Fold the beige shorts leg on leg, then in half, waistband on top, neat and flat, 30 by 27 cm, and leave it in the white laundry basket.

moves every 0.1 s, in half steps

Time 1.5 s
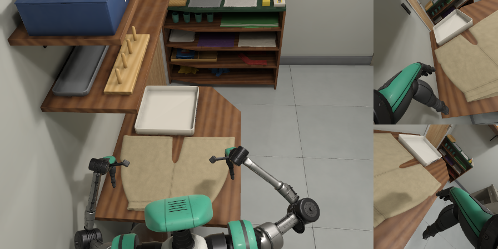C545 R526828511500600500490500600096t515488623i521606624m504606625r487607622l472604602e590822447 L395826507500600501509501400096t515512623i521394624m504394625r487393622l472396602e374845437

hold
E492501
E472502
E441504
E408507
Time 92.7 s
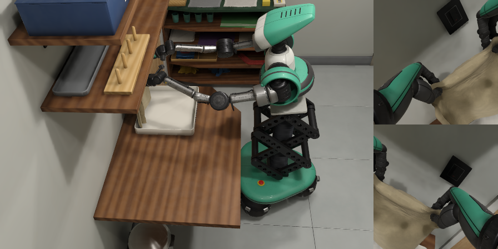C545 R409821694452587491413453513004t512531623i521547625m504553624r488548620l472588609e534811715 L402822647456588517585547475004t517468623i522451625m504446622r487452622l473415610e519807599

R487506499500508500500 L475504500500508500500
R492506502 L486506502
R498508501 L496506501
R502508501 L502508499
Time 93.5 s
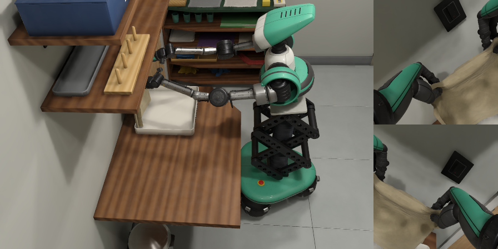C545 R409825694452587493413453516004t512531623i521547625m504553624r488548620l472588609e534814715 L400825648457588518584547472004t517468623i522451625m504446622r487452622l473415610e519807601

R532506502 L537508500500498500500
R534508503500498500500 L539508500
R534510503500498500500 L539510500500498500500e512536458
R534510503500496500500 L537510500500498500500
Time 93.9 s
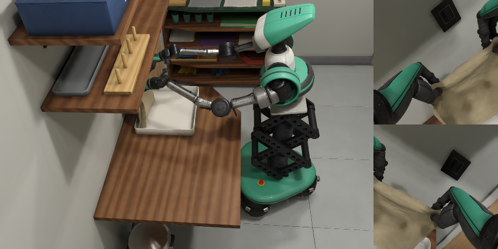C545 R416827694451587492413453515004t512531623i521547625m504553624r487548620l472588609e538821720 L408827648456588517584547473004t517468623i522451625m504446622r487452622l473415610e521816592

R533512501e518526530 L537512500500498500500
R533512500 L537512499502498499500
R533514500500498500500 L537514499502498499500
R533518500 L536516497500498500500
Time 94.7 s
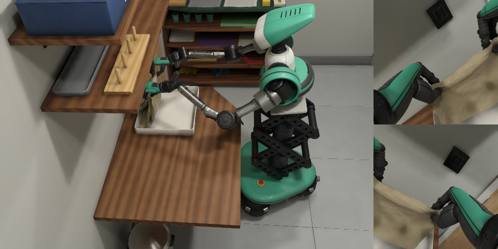C545 R428834694451587491413452512004t512531623i521547625m504553624r487548620l472588609e546832729 L422834647456588516585547476004t517468623i522451625m504446622r487452622l473415610e528828582

R524522498 L526520497
R520518499 L522516498
R512512499 L514512498
R504502501
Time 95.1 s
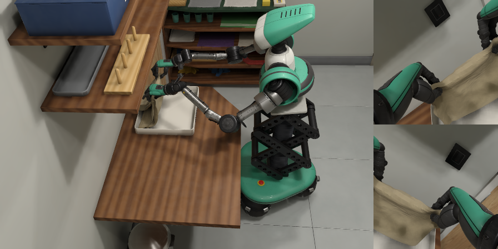C545 R432838694452587490412453511004t512531623i521547625m504553624r487548620l472588609e549835731 L426838647456588516585547477004t517468623i522451625m504446622r487452622l473415610e530831580

R502498499
hold
hold
hold
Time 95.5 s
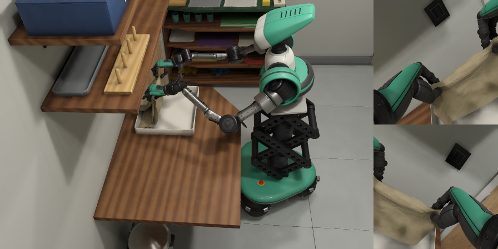C545 R432838694452587490412453511004t512531623i521547625m504553624r487548620l472588609e549836731 L426838647456588516585547477004t517468623i522451625m504446622r487452622l473415610e530831580

R506504500 L508504500500498500500
R512512499 L514510498
R518518499500498500500 L520518497500498500500
R522518498 L522518496500498500500
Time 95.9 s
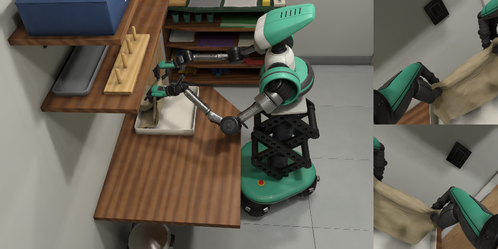C545 R434841693452587490412453510004t512531623i521547625m504553624r487548620l472588609e551837732 L429841647456588516586547478004t517468623i522451625m504446622r487452622l473415610e532833579

R525522500 L526522497500498500500
R527524499 L529522499
R529528499500498500500 L530526496500498500500
R532526496 L532528496502496499500e520516482
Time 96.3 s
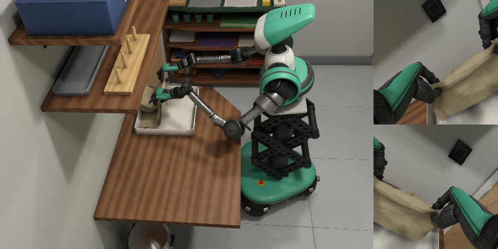C545 R440846693452587489412453509004t512531623i521547625m504553624r487548620l472588609e556841734 L434846646455588515586547479004t517467623i522451625m504446622r487452622l473415610e535837576

R534528497 L534528497
R534528497 L536528497
R534530497 L538530496501498498500
R536530497 L538530494
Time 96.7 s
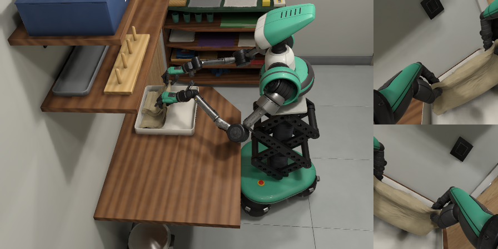C545 R447852692452587489412453509004t512531623i521547625m504553624r487548620l472588609e562846736 L441852645456588516587547482004t517468623i522451625m504446622r487452622l473415610e540841573

R538530496 L538530496
R538528496 L538530496
R536526497499500498500e529512515 L538528496501500498500
R536526497 L538526496
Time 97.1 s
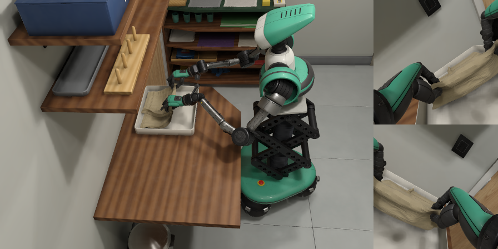C545 R454858691453587489412453509004t512531623i521547625m504553624r487548621l472588609e568849738 L449858645456589516587546482004t517468623i522451625m504446622r487452622l473415610e546845569

R536526497 L536524497501498498500
R536524497499500498500 L536524497501498498500
R534520497 L534522495
R534520495499500496500 L534518495501500498500
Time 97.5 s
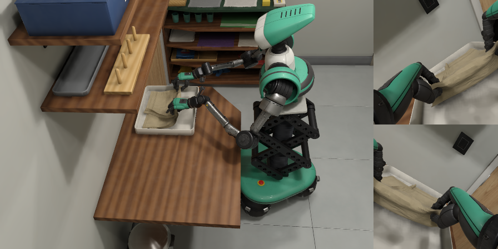C545 R460863691453588489412454510004t512531623i521547625m504553624r487548621l472588609e574852739 L455863644457589517588545483004t517467623i522451625m504446622r487452622l473415610e551848567

R532518496 L530516496
R528514497 L528514497499500498500
R522512498 L524512498499500498500
R520510497499500498500 L520510499
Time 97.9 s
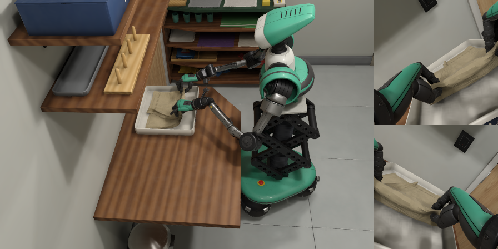C545 R466866690454588489411455510004t512531623i521547625m504553624r487548621l472588609e579853740 L461866643458589517588544484004t517468623i522451625m504446622r487452622l473415610e555849565

R512504499 L512506499
L506502498
hold
R500500500
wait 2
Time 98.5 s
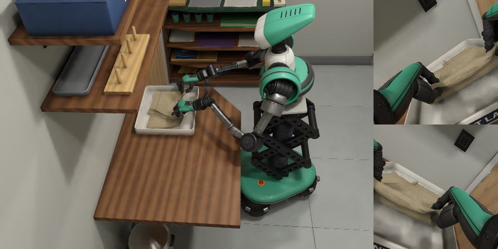C545 R468867690455589488411456510004t512531623i521547625m504553624r487548621l472588609e580854741 L463867643458589517588544484004t517467623i522451625m504446622r487452622l473415610e556850564

hold
R504498499 L504498499e499496496
R508498498501500502500 L508498500502498501500e502498493
R510498499501500504500 L510498499
R512500499501500504500 L512500499501500504500
